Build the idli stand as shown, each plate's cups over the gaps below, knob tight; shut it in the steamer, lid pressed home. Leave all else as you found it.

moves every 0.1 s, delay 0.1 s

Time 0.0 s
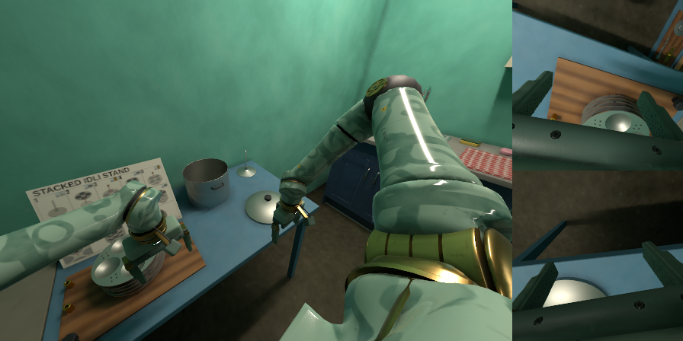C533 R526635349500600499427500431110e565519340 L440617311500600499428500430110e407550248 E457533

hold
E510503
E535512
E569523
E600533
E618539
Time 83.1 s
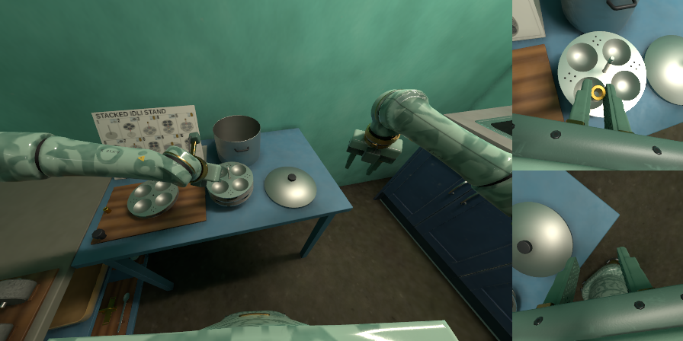C547 R576600343508598515588500453050e617563280 L466610350516577562597500475016e393541291 E498547

L511499521
L503499512
hold
hold
L500500499
hold
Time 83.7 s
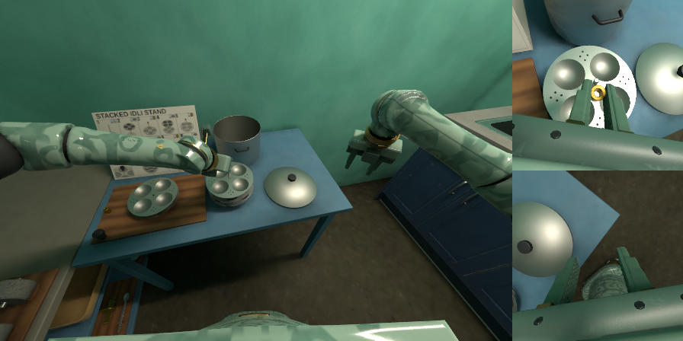C547 R576600343508598515588500453050e618563280 L470610357518577562596500473016e400541295 E498547

hold
L501501507
L503503514
L504507514
L503509510
L501511505
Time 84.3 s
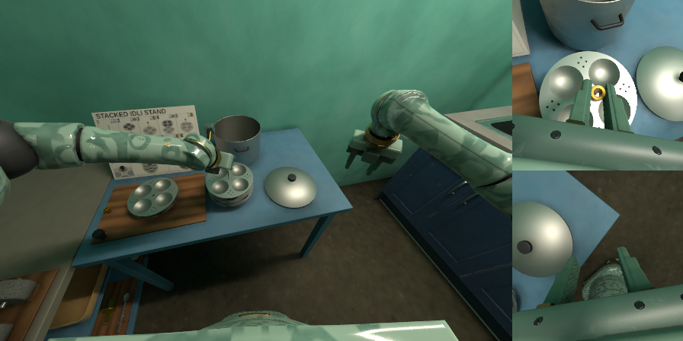C547 R576600343508598515588500453050e617563280 L472613362517577562596500473016e403542297 E498547

L500512501
L500512500
L500511500
L500506499
L500502499
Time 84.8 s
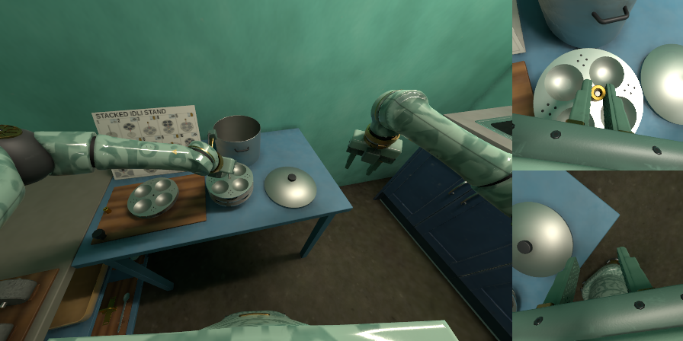C547 R576600343508598515588500453050e618563280 L472619363517577562596500473016e405546298 E498547

hold
hold
L500506499
L500514499
L500520500
L500522500
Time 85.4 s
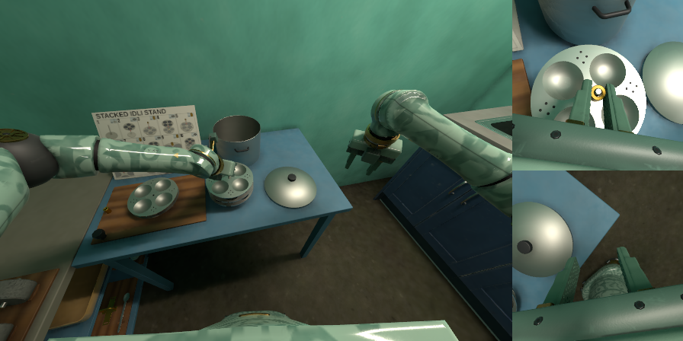C547 R576600343508598515588500453050e618563280 L472622363518577562596500473016e405549298 E498547

L500519499
L500513499
L500506500
L500503499500500500516
L500500499
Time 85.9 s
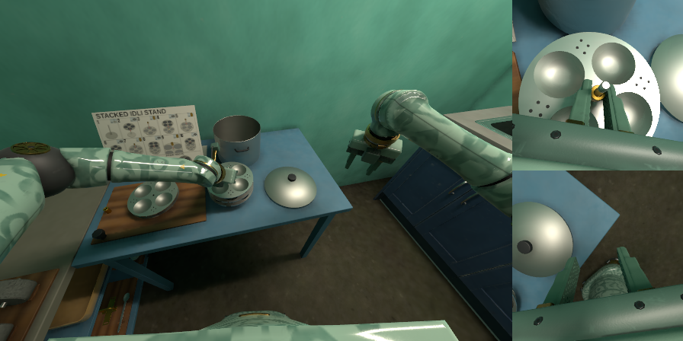C547 R576600343508598515588500453050e618563280 L472631363517577562596500473016e407554298 E498547

hold
hold
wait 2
L497495492
L494491482500499500524
L489487472502497498500
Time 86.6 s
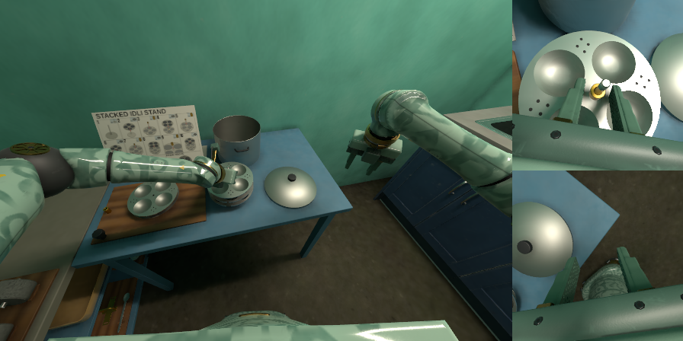C547 R576600343508598515588500453050e617563280 L472630362518577562596500473032e406554297 E498547

L485487466504494495500
L480492469508489489500
L477498477511483485500
L475503481513479482500
L474504482514478481500
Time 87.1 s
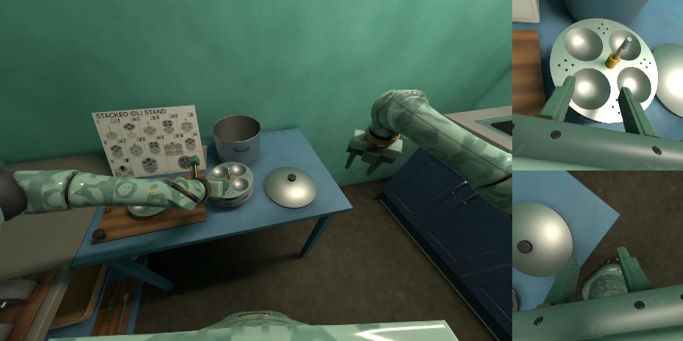C547 R576600343508598515588500453050e618563280 L463626347516567572599488489056e391560287 E498547

L473505481515477480500
L472505482516477480500
L471505483516477480500e494529471
L471505484515478481500
L470505486515478481500
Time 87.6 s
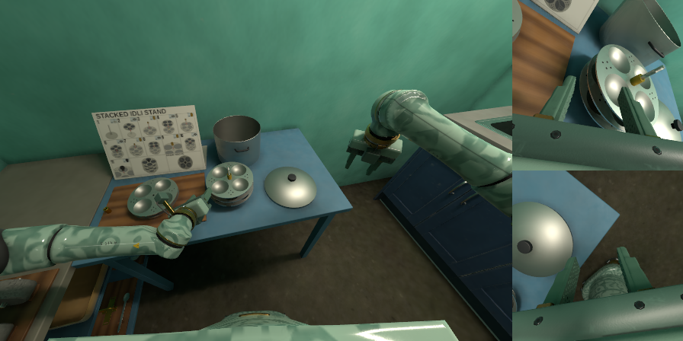C547 R576600343508598515588500453050e618563280 L449628338502541591586453520056e384577269 E498547

L469506487515477480500
L469506488515477480500
L470506490515477481500
L470506492515477481500
L470507493514477481500
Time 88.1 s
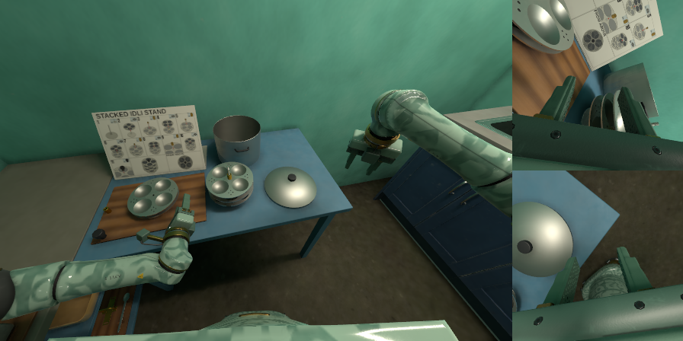C547 R576600343508598515588500453050e618563280 L433631331474520594552420531056e386590256 E498547

L470507494514477481500e513519486
L470508495514478481500
L471508495514478481500
L473508494513479482500
L479506495510484486500
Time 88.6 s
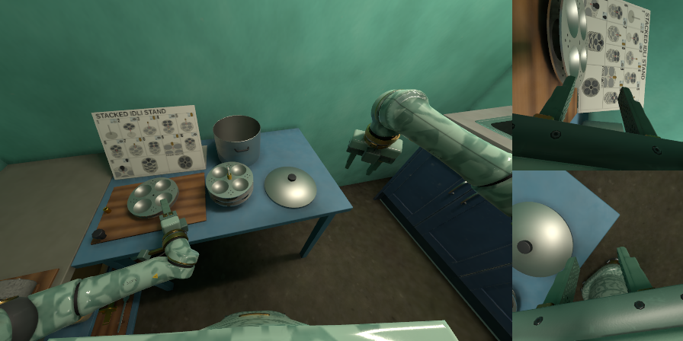C547 R576600343508598515588500453050e618563280 L417635328442511581509402520056e392600248 E498547

L486504497507489491500
L493502499
L498501499501498499500
hold
hold
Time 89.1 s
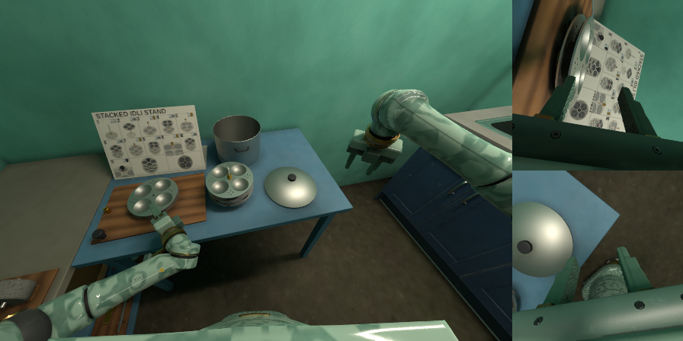C547 R576600343508598515588500453050e618563280 L410637327430512571492401509056e397604244 E498547

L497507503501501502500
L494514507503501503500
L490513511503500502500
L488507513
L487502513500500501500
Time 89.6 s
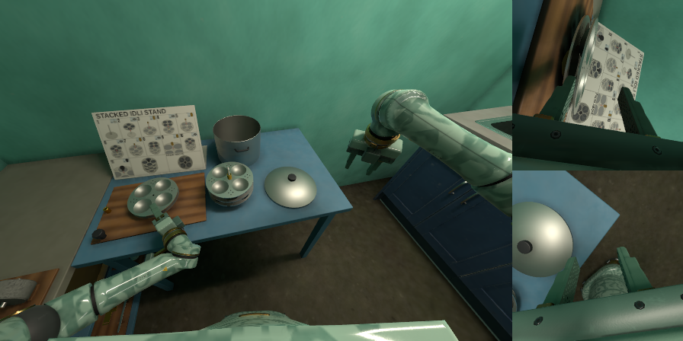C547 R576600343508598515588500453050e618563280 L407641329430508571495400505056e398605246 E498547

L488500511
L493499507500500500500
L498500502500500499479
L500502500499500499500
L500503499498500498475e497497503
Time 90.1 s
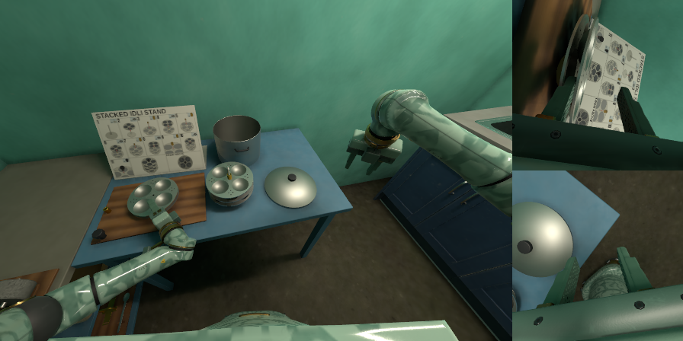C547 R576600343508598515588500453050e618563280 L403642334430507571495400505039e397603249 E498547

L500503499498500498500
L500503500498500498500
hold
hold
hold
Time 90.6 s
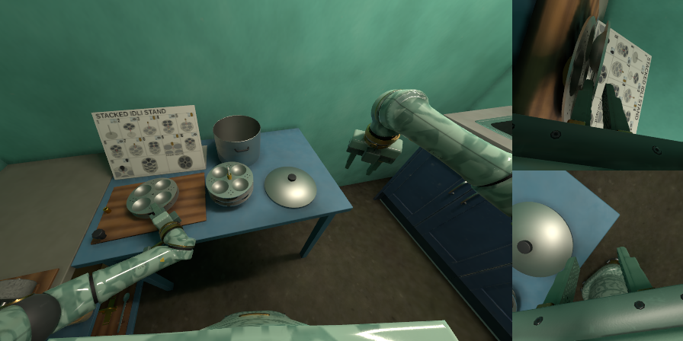C547 R576600343508598515588500453050e618563280 L403643334430511571492401508014e397603250 E498547

L500500499500500499486
hold
L500500500500500500500
hold
L500499500
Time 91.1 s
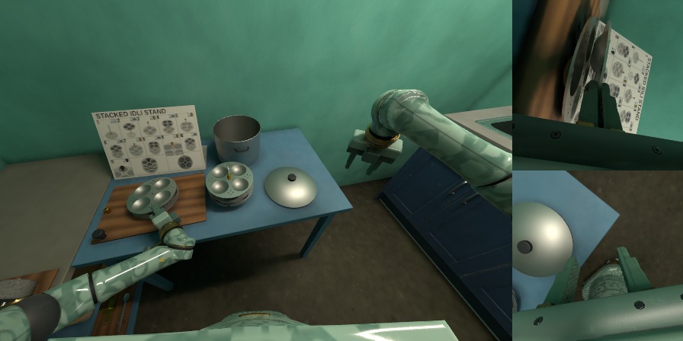C547 R576600343508598515588500453050e618563280 L403644334430512571492401508003e396603250 E498547

hold
hold
hold
L500489500502500502500
L501477500504501505500
L506466501506505506500
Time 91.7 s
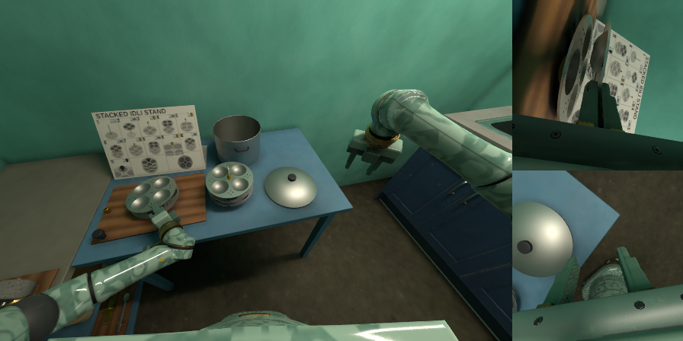C547 R576600343508598515588500453050e618563280 L403641334430510571493400507003e396602250 E498547

L513461503507509506500
L521465505505515504500
L527473506502520502500
L530477507501522500500e478477507
L531477506501523500500e480476509
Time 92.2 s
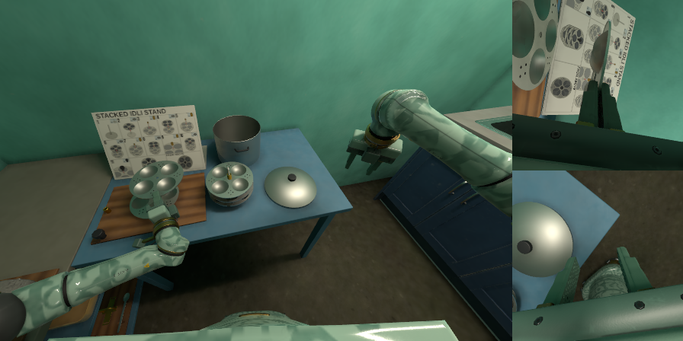C547 R576600343508598515588500453050e618563280 L413624336450500587500400501003e388596249 E498547

L531478506501523500500e482476508
L532479505500522500500e485477507
L535479505500522500500
L540481506501523500500
L547487507501522500500
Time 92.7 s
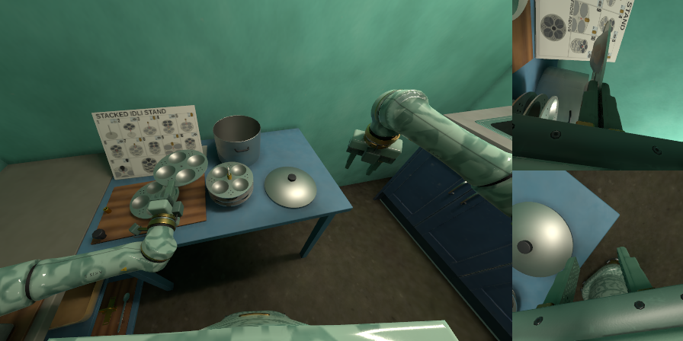C547 R576600343508598515588500453050e618563280 L430613340489501599500400501003e379584254 E498547

L553493507500519500500e508498519
L556497507500517500500e515504523
L553500507500515500500e518507522
L542501505500511500500e516506518
L528500503500507500500
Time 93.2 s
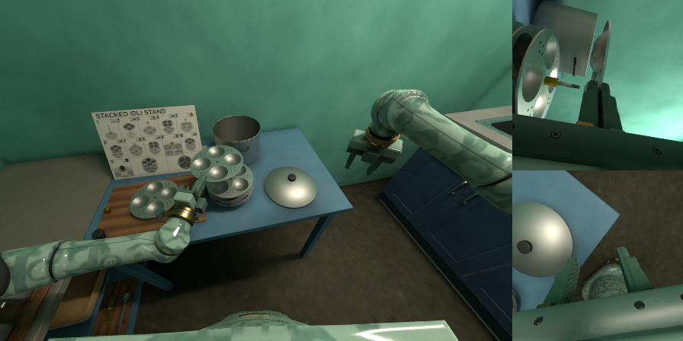C547 R576600343508598515588500453050e617563280 L458610343521500598500400500003e383583263 E498547

L514500501500504500500
L505500500
hold
hold
L500504499
L500510499501499499500
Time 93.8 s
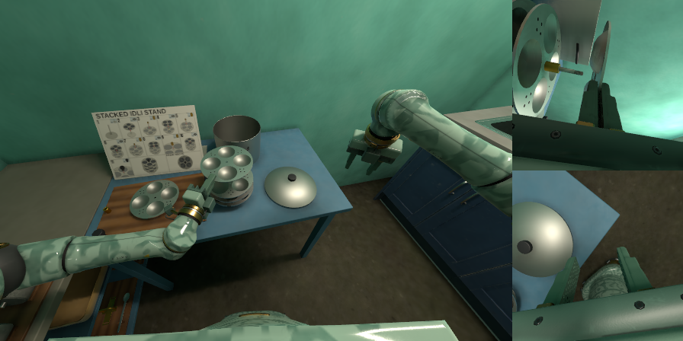C547 R576600343508598515588500453050e618563280 L463611344525501597500400501003e386584266 E498547

L500513499
L501513499
L500512499
L500513499
L500512499
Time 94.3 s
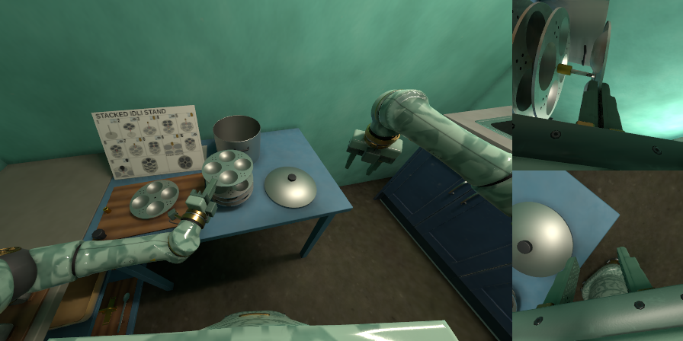C547 R576600343508598515588500453050e618563280 L463617344524500597500400500003e389587265 E498547

L500510500
L500506500
hold
L500500499
hold
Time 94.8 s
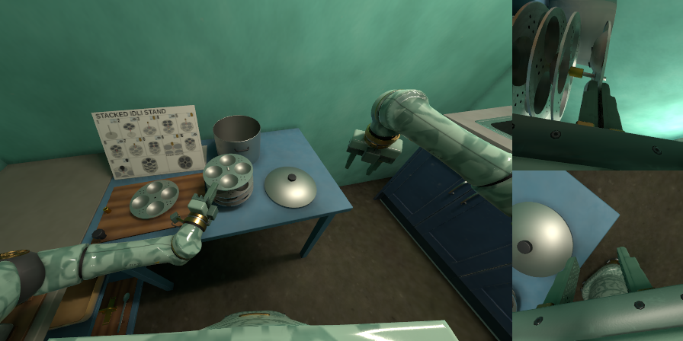C547 R576600343508598515588500453050e618563280 L463622344524500597500400500003e390589265 E498547

hold
L500505500
L500510500501499500500
L500511499
L501508499
L500505500e502500503
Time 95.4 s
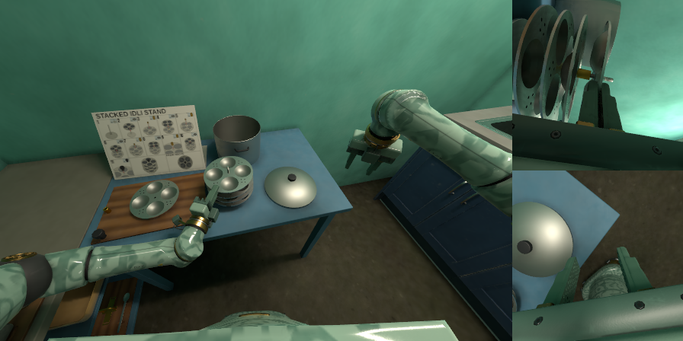C547 R576600343508598515588500453050e618563280 L463626344524500597500400500003e392591264 E498547

L500503500500500500511
hold
hold
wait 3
L497499490
L494499480500500500520
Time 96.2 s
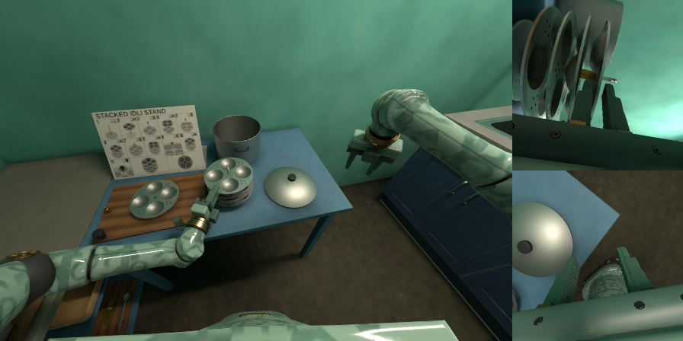C547 R576600343508598515588500453050e618563280 L463627344524500597500400500014e393591265 E498547

L487500474499501502500
L480501473497501505500
L467504480494501511500
L456508488491501516500e468467488
L449509493489502519500e468460489
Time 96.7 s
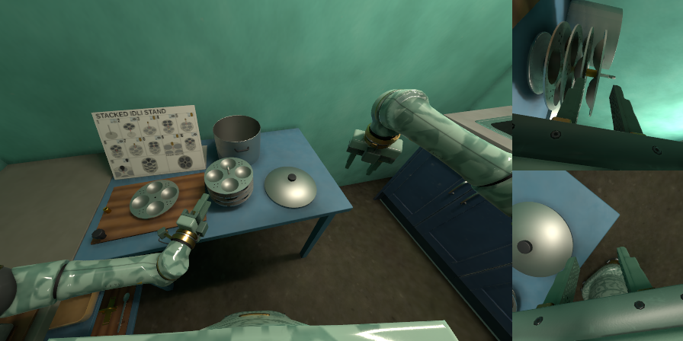C547 R576600343508598515588500453050e618563280 L454628332524507597508400505034e383586257 E498547

L448510494488502519500e471461486
L447510494488502519500e475463484
L447509494489502519500e480466483
L447509496489502519500
L447509498488502519500
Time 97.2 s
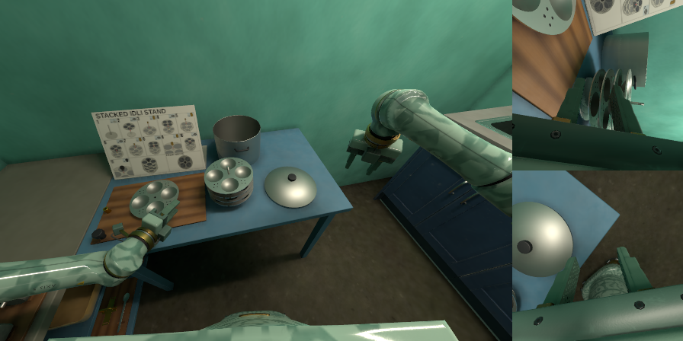C547 R576600343508598515588500453050e618563280 L426633328521535591542413524034e368566249 E498547

L446509500488501519500
L446509501489501519500
L446508503489502519500
L445508505488502520500
L446507507488502520500
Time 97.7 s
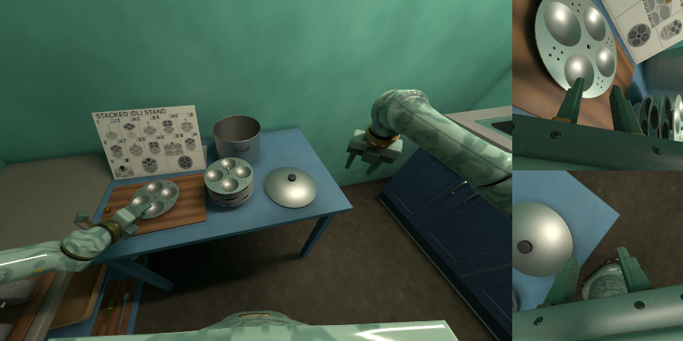C547 R576600343508598515588500453050e618563280 L397638328507558581570439538034e363555242 E498547

L446507509489502519500
L446507510489502519500e502491515
L446507510488501520500e504494520
L447506510489501519500e505497520
L451506509489502517500e505501516
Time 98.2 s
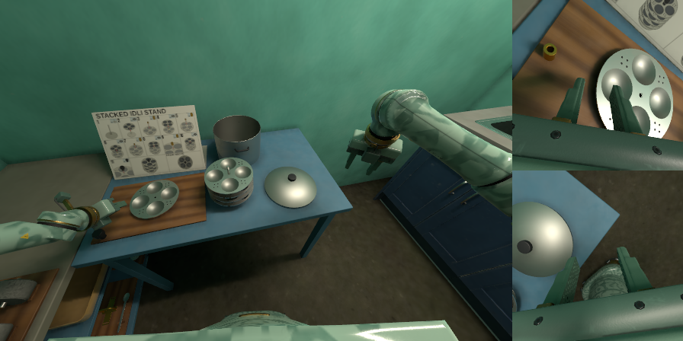C547 R576600343508598515588500453050e618563280 L368642333486573567586475544034e364550247 E498547

L462504508492501514500e505502514
L475503504494501510500e504503510
L487501502e502503504
L496501499499500502500
L500500499
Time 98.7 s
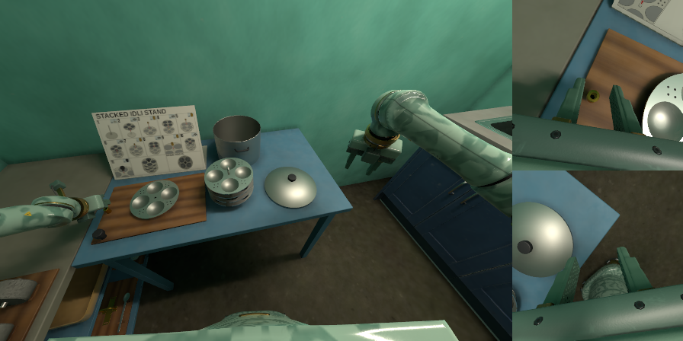C547 R576600343508598515588500453050e618563280 L350644337472577558590499544034e366551253 E498547

hold
L501501500
L501509500
L501517500
L500519500
